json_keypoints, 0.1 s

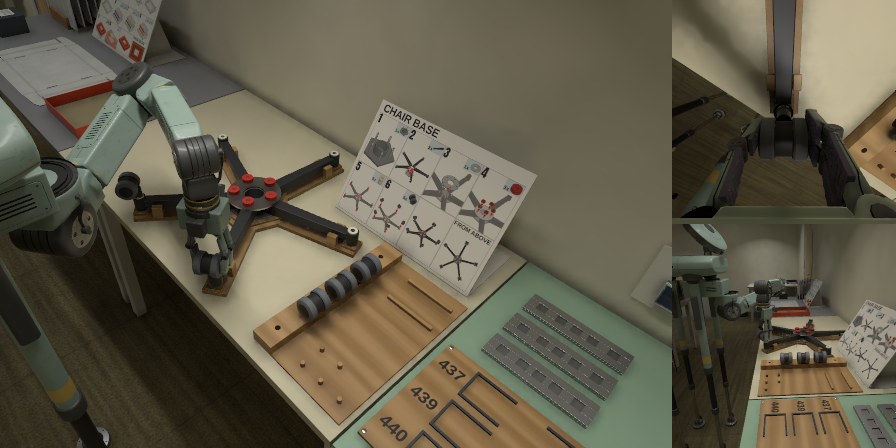R 437 -170 101, -1 0 -100, 58 -82 0, 52. Base. Camera 94 -827 828, 55 51 -66, 71 -70 6
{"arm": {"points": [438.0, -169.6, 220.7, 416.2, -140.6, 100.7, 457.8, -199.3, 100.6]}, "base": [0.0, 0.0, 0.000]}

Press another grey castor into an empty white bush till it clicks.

{"arm": {"points": [438.0, -169.4, 209.5, 418.9, -144.3, 89.6, 455.1, -195.6, 89.4]}, "base": [0.2, 0.2, 0.000]}
